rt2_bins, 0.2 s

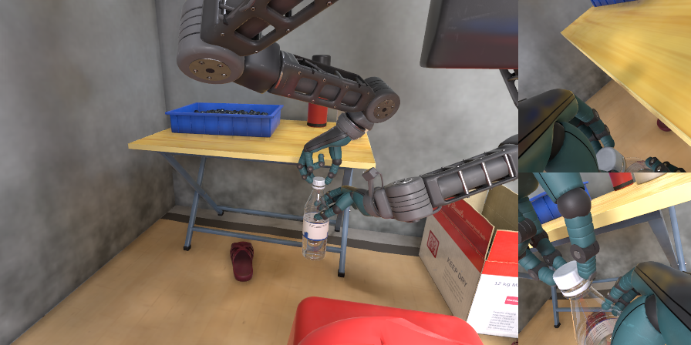R 276 -72 389, 74 34 -58, 42 -91 1, 53, tips 15 20 124, 20 87 125, 4 88 125, -13 83 122. L 285 -77 473, 0 0 -100, -97 -23 0, 24, tips 16 -28 124, 23 -66 125, 6 -67 125, -10 -43 55. Base. Camera -10 561 740, 56 -75 -34, -80 -60 0

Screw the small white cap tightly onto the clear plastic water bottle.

0 128 128 128 128 128 128 154 128 128 128 128 128 128 128 128 128 128 128 128 128 128 127 129 129 58 234 130 117 122 127 134 125 128 134 126 128 128 128 128 128 128
